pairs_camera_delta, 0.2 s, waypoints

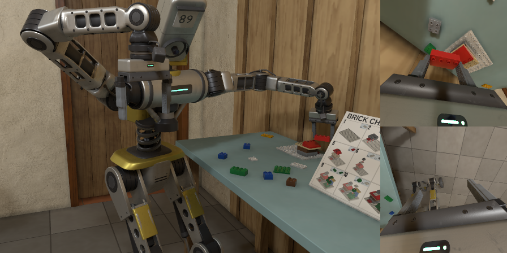R -105 -36 816, -1 97 23, -74 15 -65, 110. L 581 40 1527, 15 88 44, -83 -13 55, 63. Base. Camera 497, 1 -97 -23

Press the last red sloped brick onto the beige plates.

L: position x=-17 y=-8 z=+23 rotation rx=+0.2 ry=-17.6 rz=-3.8 grip=-10 | base forward=+0 left=+0 turn_left=+0.0
